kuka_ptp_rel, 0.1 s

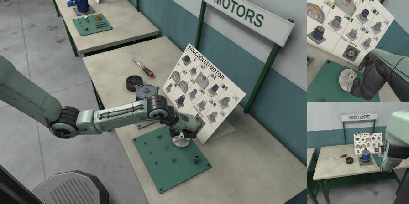R joints 40 24 84 7 -71 -11, 608 -388 58, 0 0 -100, 87 -49 0, 15, tips 22 32 129, 23 81 131, 8 52 89, -13 48 80. Torso joints 690. Base. Camera 149 -704 835, 46 51 -72, 74 -67 0

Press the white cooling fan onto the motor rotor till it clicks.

PTP_REL {A1 -0.13, A2 -0.15, A3 -1.00, A4 -0.19, A5 1.04, A6 0.27}
GRIP(14.9)
